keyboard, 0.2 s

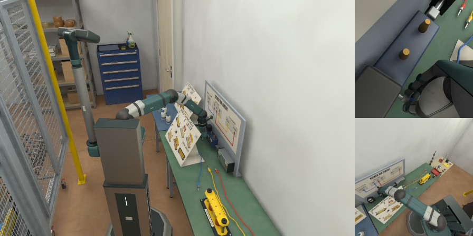R 204 1171 1649, -5 79 61, 10 61 -79, 8, tips 12 32 125, 23 54 126, 6 57 125. Base. Camera 1234, 0 52 86, 100 0 0

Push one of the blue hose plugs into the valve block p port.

> a3 j1 x8
